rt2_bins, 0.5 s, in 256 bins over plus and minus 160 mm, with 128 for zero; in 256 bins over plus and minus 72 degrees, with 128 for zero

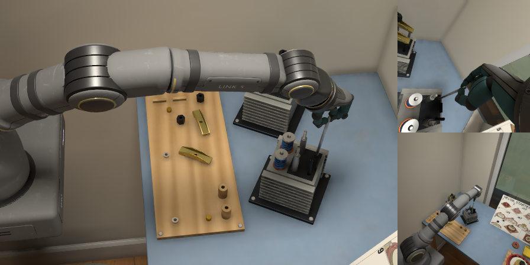R 688 0 196, 0 0 -100, 94 35 0, 0, tips 15 30 90, 16 45 92, 6 37 53. Base. Camera 355 -720 1071, 8 64 -77, 99 -12 0

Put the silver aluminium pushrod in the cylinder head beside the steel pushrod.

0 128 129 123 128 128 128 255 128 128 128 128 128 128 128 128 128 128 128 128
